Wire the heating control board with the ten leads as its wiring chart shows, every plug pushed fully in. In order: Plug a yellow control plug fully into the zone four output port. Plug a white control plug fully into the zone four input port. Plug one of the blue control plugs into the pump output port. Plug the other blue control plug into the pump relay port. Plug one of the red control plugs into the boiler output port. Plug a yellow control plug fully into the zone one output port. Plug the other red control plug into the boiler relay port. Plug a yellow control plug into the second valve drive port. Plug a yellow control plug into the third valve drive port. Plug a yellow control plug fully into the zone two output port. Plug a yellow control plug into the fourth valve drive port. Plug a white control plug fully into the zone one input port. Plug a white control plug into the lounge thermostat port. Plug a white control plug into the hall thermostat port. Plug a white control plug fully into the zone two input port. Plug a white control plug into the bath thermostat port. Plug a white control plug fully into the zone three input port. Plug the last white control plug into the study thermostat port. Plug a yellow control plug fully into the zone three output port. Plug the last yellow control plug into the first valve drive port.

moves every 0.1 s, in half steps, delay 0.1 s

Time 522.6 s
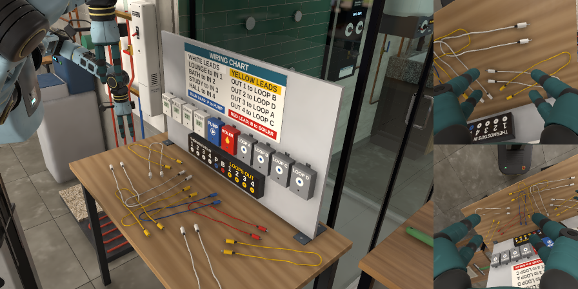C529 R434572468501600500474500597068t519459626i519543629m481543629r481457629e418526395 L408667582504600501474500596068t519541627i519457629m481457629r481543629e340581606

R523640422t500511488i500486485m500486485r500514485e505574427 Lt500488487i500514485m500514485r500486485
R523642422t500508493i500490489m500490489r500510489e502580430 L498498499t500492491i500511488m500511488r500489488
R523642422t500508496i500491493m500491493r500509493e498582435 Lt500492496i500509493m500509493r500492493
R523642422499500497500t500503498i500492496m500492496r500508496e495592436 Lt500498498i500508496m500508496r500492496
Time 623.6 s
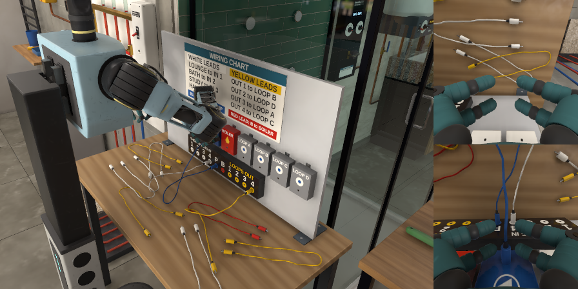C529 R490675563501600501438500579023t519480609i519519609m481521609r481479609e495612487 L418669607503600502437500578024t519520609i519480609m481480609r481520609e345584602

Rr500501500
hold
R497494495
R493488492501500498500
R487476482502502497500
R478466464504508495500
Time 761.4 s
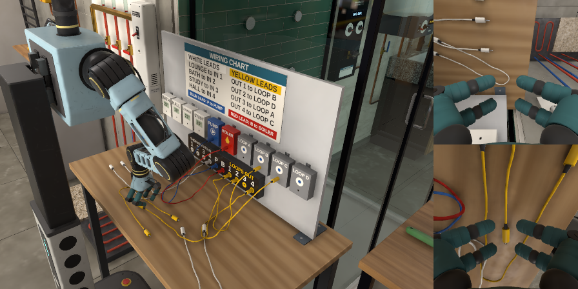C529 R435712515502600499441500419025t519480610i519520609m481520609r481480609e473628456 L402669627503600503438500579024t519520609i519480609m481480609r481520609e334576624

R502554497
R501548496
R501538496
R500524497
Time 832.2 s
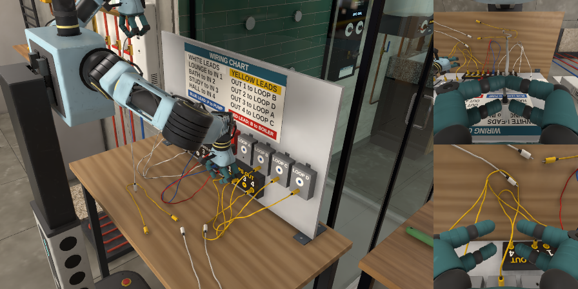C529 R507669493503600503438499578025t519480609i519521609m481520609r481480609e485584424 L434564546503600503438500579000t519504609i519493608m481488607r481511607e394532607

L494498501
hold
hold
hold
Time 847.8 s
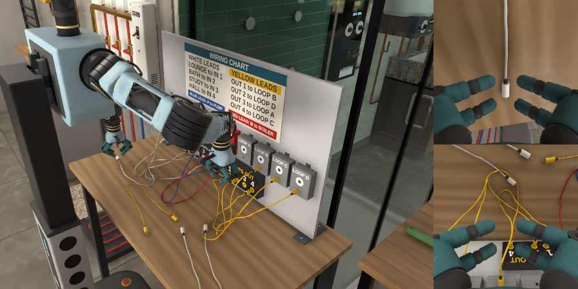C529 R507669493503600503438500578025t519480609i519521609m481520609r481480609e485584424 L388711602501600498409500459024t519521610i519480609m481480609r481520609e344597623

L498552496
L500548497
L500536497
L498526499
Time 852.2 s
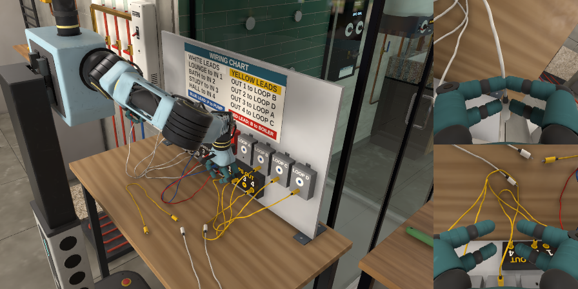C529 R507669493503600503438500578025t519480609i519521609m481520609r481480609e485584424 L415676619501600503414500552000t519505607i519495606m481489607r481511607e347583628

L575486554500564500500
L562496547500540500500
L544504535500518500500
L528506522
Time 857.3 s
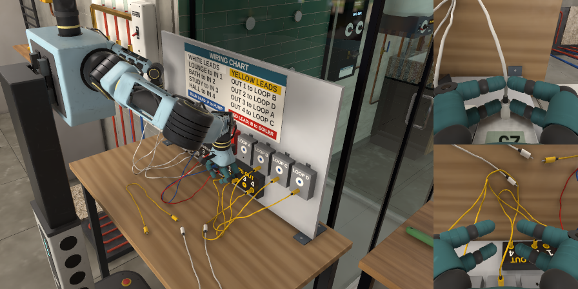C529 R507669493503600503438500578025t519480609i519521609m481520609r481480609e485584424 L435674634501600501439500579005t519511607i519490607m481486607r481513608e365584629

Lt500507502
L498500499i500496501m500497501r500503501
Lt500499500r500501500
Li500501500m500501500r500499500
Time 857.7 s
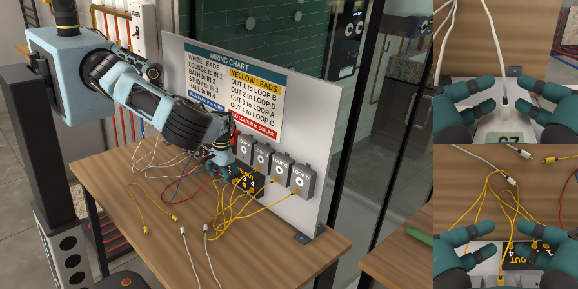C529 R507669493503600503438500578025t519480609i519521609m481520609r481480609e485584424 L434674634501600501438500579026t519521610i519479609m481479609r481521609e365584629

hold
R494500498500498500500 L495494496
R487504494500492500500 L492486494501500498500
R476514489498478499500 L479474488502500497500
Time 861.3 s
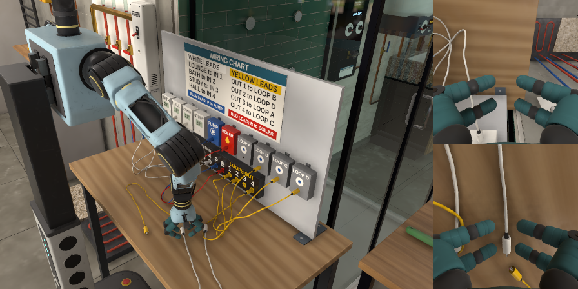C529 R475718478501600498403500477025t519480609i519521609m481520609r481480609e480605429 L402669627503600502438500578024t519520609i519480609m481480609r481520609e332578624

R498524499
hold
hold
R498504499
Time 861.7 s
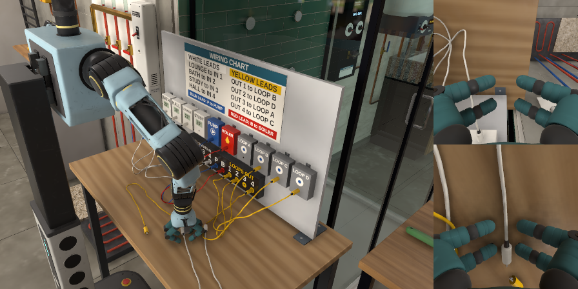C529 R475722478500600499403500477025t519480609i519521609m481520608r481480608e479608431 L402669627503600502438500578024t519520609i519480609m481480609r481520609e332578624

hold
Rm500501501r500499501
hold
Rt500505501i500496501m500496501r500504501 L500498497
hold
Ri500495501m500496501r500504501
Rt500505500i500495500m500496500r500504500
Rt500505500i500495500m500496501r500504501
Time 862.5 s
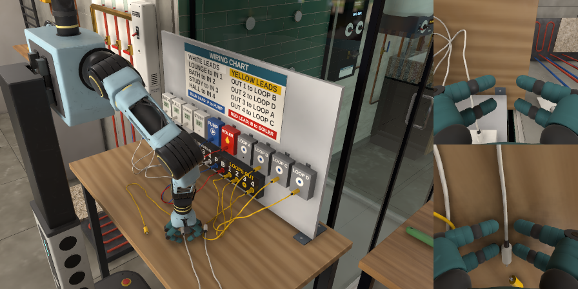C529 R475722478500600499403500477016t519484609i519517609m481516609r481484609e479608431 L402669627503600502438500578024t519520609i519480609m481480609r481520609e333578624

Rt500505500i500495500m500496501r500504501
Rt500505501i500495501m500501501r500499501
Rt500505500i500495500
Rt500505500i500495500
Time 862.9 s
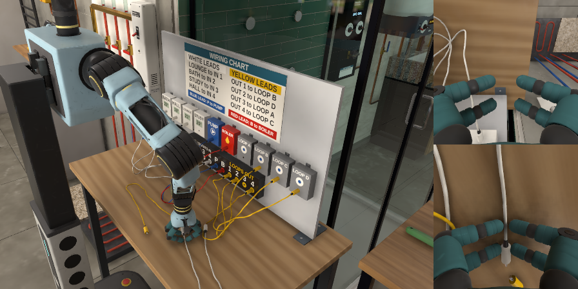C529 R475722478500600499403500477005t519490609i519511609m481513609r481487609e479608431 L402669627504600502438500578024t519520609i519480609m481480609r481520609e332578624

Rt500505500i500495500
Rt500505500i500495500
Rt500501499i500499499m500499500r500501500
Rt500506495i500491493m500491495r500509495
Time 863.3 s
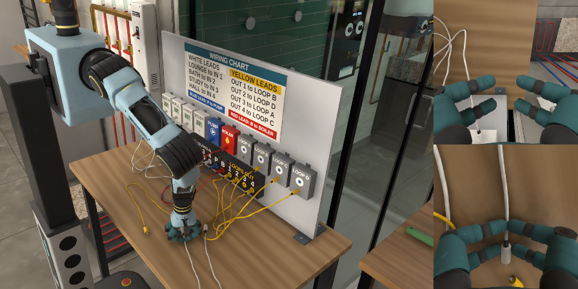C529 R475722478500600499403500477000t519494610i519508610m481515609r481486609e479608431 L402669627504600502438500578024t519520609i519480609m481480609r481520609e332578624

Rt500510491i500484486m500483488r500517488
Rt500513488i500480481m500480483r500519483
Rm500482484r500518484
hold
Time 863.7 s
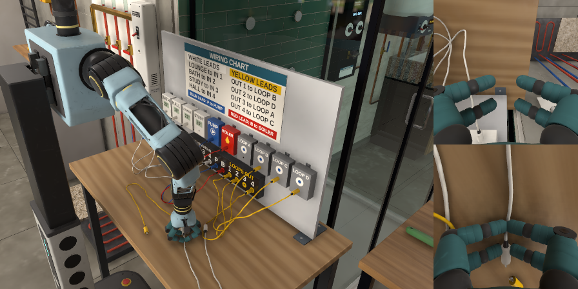C529 R475722478500600499403500477000t519495608i519507608m481512608r481488608e479608431 L402669627503600502438500578024t519520609i519480609m481480609r481520609e332578624

hold
R501490498
R504478495503500500500
R509450495504502501500
R515422491509506502500
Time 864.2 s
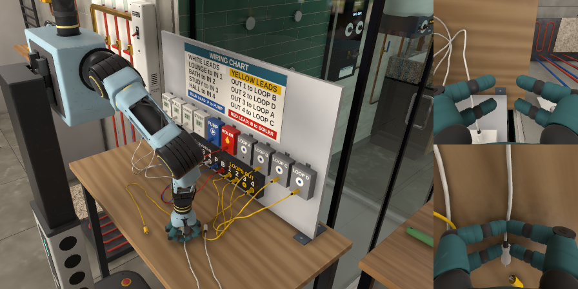C529 R475721478500600499403500477000t519495608i519507608m481511607r481489607e480607431 L402669627503600502438500578024t519520609i519480609m481480609r481520609e332578624

R522392492508514506500
R530368491508522509500
R536352490504530514500
R540342491503536515500
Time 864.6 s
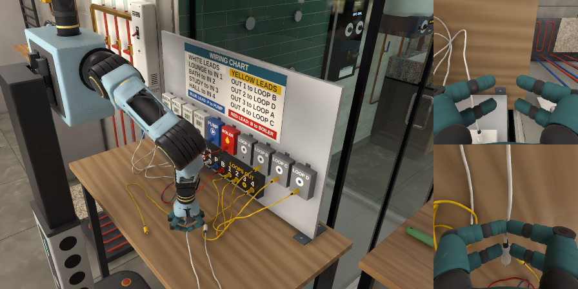C529 R478706477498600503402499483000t519495608i519507608m481511607r481489607e481595424 L402669627503600502438500578024t519520609i519480609m481480609r481520609e332578624

R539340490501540518500
R539338490501542521500
R539338490501542521500
R537336491504542521500
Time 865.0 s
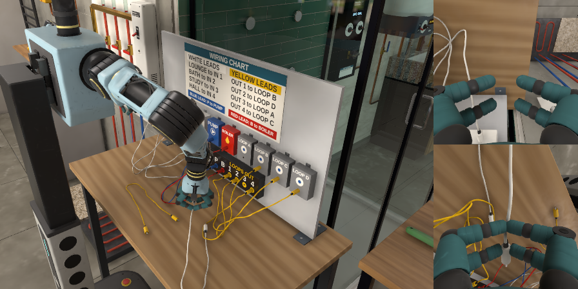C529 R485681476491599505400491503000t519495608i519507608m481511607r481489607e480575417 L402669627503600502438500578024t519520609i519480609m481480609r481520609e332578624

R536336490505542522500
R535336492507542523500e437420470
R533336490510542526500
R530334491511542524500
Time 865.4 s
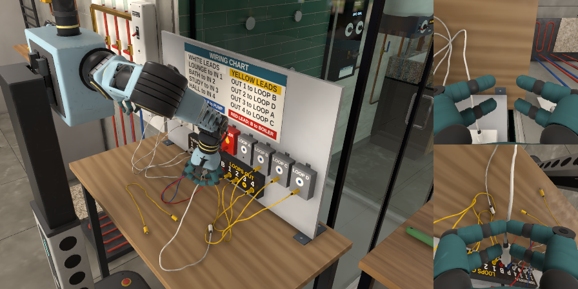C529 R491655474482598510405480526000t519495608i519506608m481511607r481489607e472558413 L402669627503600502438500578024t519520609i519480609m481480609r481520609e332578624

R530334491513542526500
R530334491511542524500i500482483
R526334493513542523500
R522334495511542519500
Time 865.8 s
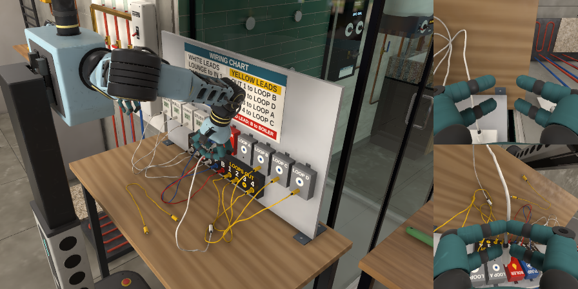C529 R496629473474594520417467545000t519495608i519506608m481511607r481489607e461551409 L402669627503600502438500578024t519520609i519480609m481480609r481520609e333578624

R512334497509540515500
R506338499507538511500
R499350502505532507500
R496368502502526504500e480482502
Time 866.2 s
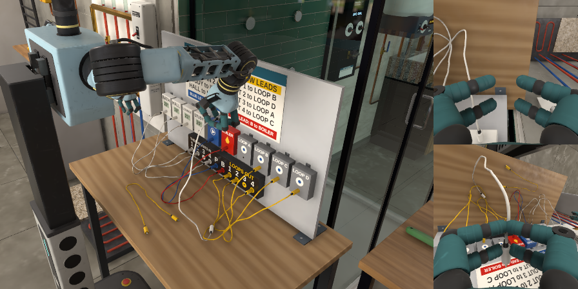C529 R500603473473591531432459561000t519495608i519506608m481511607r481489607e455548408 L402669627503600502438500578024t519520609i519480609m481480609r481520609e333578624

R494392501500518503500
R496412502502514501500
R496426502
R497434500502506501500
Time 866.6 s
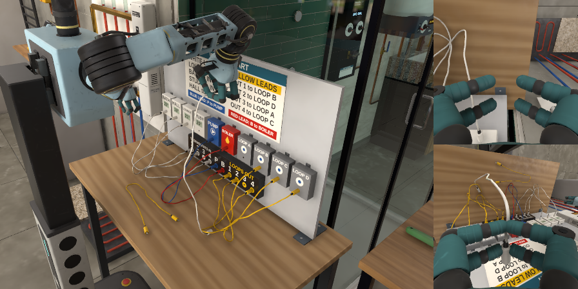C529 R499585473476591535440458568000t519495608i519506608m481511607r481489607e452546408 L402669627503600502438500578024t519520609i519480609m481480609r481520609e332578624

R497434498
R496432499502502501500e511488509
R496430499502502501500e513486510
R497432500e511484511
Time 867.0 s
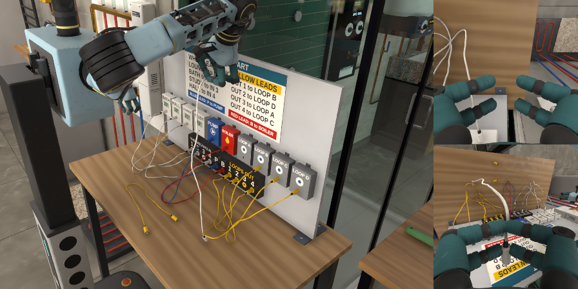C529 R499574473476590536442457570000t519495608i519506608m481511607r481489607e453545409 L402669627503600502438500578024t519520609i519480609m481480609r481520609e332578624

R497444500
R497460500
hold
R497490498
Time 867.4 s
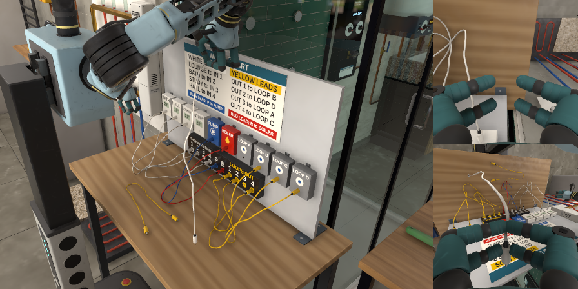C529 R499565474476590536443457570000t519495608i519506608m481511607r481489607e455542411 L402669627503600502438500578024t519520609i519480609m481480609r481520609e332578624

hold
hold
hold
hold
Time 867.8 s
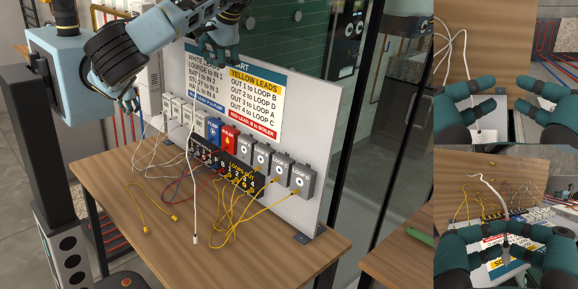C529 R499563473476590536443457570000t519495608i519506608m481511607r481489607e455542411 L402669627503600502438500578024t519520609i519480609m481480609r481520609e332578624

hold
hold
hold
R495498496
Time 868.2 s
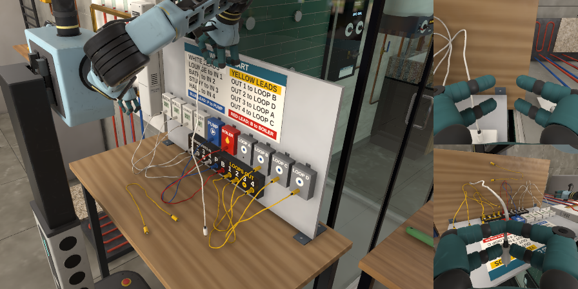C529 R499563474476590536443457570000t519495608i519506608m481511607r481489607e455542411 L402669627503600502438500578024t519520609i519480609m481480609r481520609e332578624

hold
hold
hold
hold
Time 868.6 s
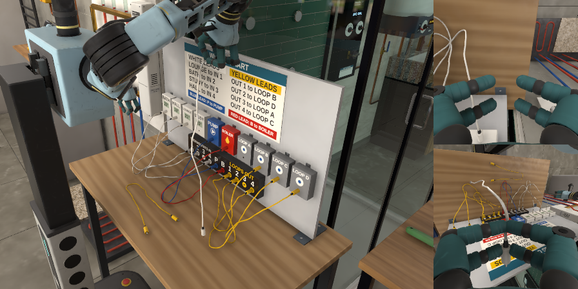C529 R499563473476590536443457570000t519495608i519506608m481511607r481489607e455542411 L402669627503600502438500578024t519520609i519480609m481480609r481520609e332578624

hold
hold
hold
hold
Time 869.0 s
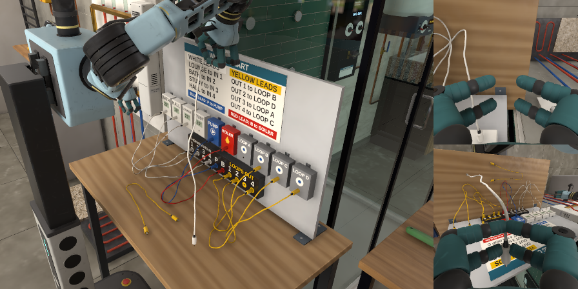C529 R499563473476590536443457570000t519495608i519506608m481511607r481489607e455542411 L402669627503600502438500578024t519520609i519480609m481480609r481520609e332578624

hold
hold
hold
hold
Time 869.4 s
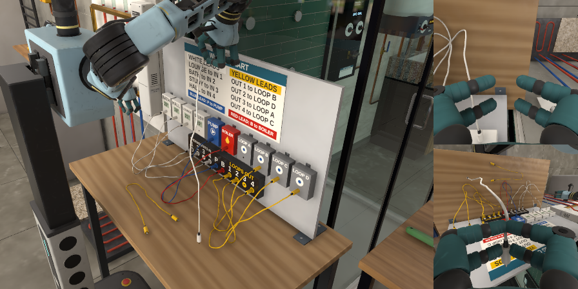C529 R499563473476590536443457570000t519495608i519506608m481511607r481489607e455542411 L402669627503600502438500578024t519520609i519480609m481480609r481520609e332578624

hold
hold
hold
hold
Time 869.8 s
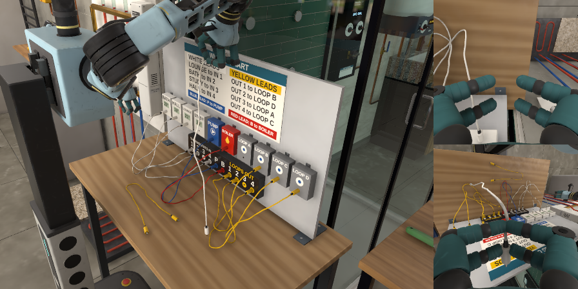C529 R499563473476590536443457570000t519495608i519506608m481511607r481489607e455542411 L402669627503600502438500578024t519520609i519480609m481480609r481520609e332578624

hold
hold
hold
hold
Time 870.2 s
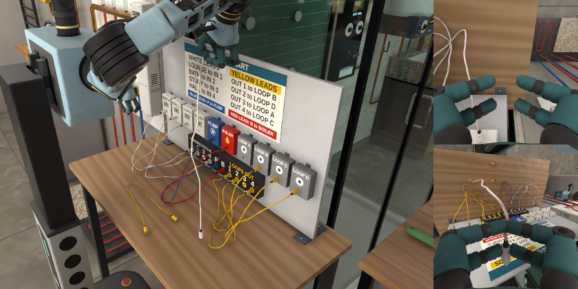C529 R499563473476590536443457570000t519495608i519506608m481511607r481489607e455542411 L402669627503600502438500578024t519520609i519480609m481480609r481520609e332578624

hold
hold
hold
hold
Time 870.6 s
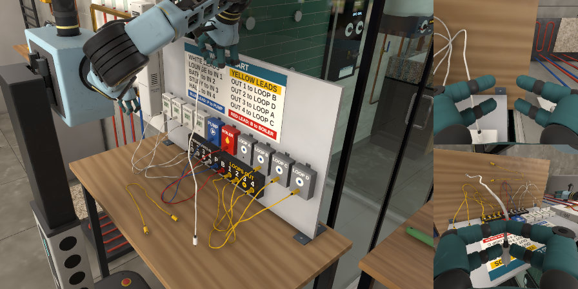C529 R499563473476590536443457570000t519495608i519506608m481511607r481489607e455542411 L402669627503600502438500578024t519520609i519480609m481480609r481520609e332578624

hold
hold
hold
hold
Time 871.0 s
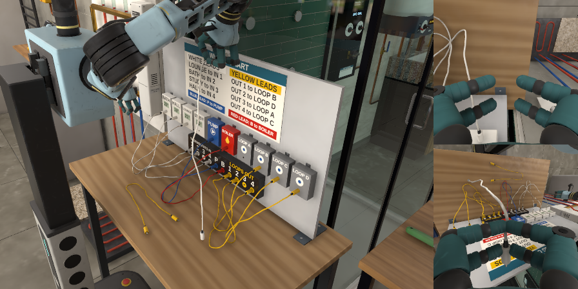C529 R499563473476590536443457570000t519495608i519506608m481511607r481489607e455542411 L402669627503600502438500578024t519520609i519480609m481480609r481520609e332578624

hold
hold
hold
hold
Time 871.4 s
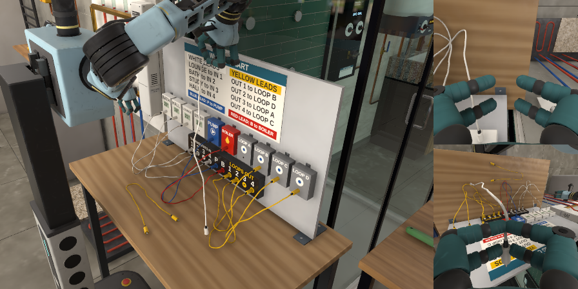C529 R499563473476590536443457570000t519495608i519506608m481511607r481489607e455542411 L402669627503600502438500578024t519520609i519480609m481480609r481520609e332578624

hold
hold
hold
hold
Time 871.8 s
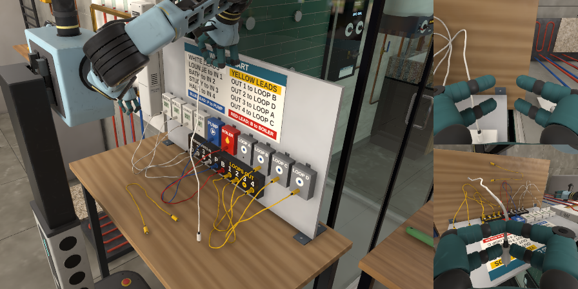C529 R499563473476590536443457570000t519495609i519506608m481511607r481489607e455542411 L402669627503600502438500578024t519520609i519480609m481480609r481520609e332578624

hold
hold
R497500495
R496502489
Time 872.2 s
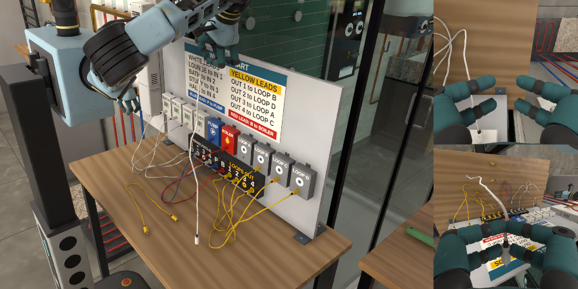C529 R499563473476590536443457570000t519495609i519506608m481511607r481489607e455542411 L402669627503600502438500578024t519520609i519480609m481480609r481520609e332578624

R495504478
R494506469
R492508458
R493510451
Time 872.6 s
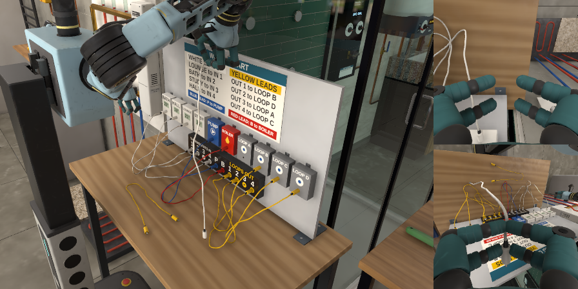C529 R499564471476590537443457570000t519495609i519506608m481511607r481489607e454543410 L402669627503600502438500578024t519520609i519480609m481480609r481520609e332578624

R491510447
R491510444e467504490
R489512443
R489514440
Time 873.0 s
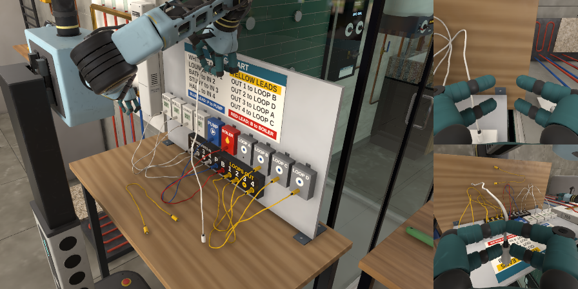C529 R498566463476590537443456570000t519495609i519506608m481511607r481489607e449545408 L402669627503600502438500578024t519520609i519480609m481480609r481520609e332578624

R486522440
R482532442
R474550462
R466568488
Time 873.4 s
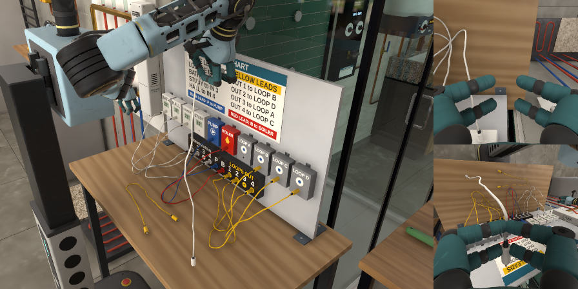C529 R496569454476590537443456570000t519495608i519506608m481511607r481489607e443547406 L402669627503600502438500578024t519520609i519480609m481480609r481520609e333578624

R463578527499500502500
R462582561499500504500e481508495
R464578594501498508500e510500500
R467576619503496512500
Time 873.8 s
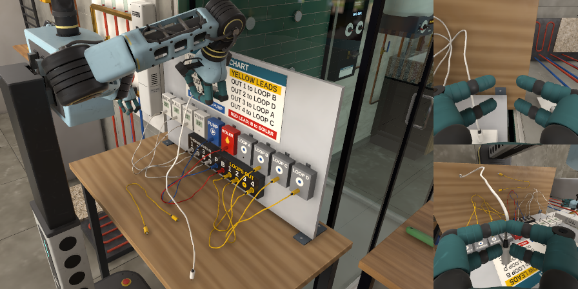C529 R491581455476590537444456570000t519495608i519506608m481511607r481489607e437550404 L402669627503600503438500578024t519520609i519480609m481480609r481520609e333578624

R469570639503494515500
R470568650504494518500
R472566654504494518500
R471570656503494515500
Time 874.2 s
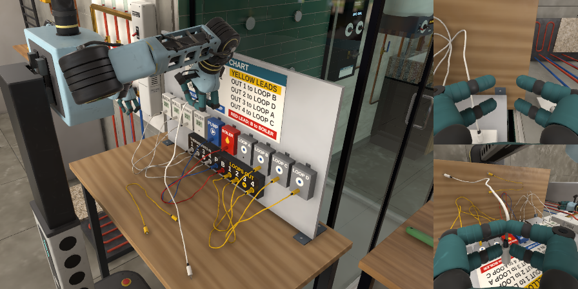C529 R486592475468588536445452568000t519495609i519506608m481511607r481489607e447550405 L402669627503600503438500578024t519520609i519480609m481480609r481520609e333578624

R470578650498496509500
R470588644494496501500
R469600636488498493500
R468610628482500484500
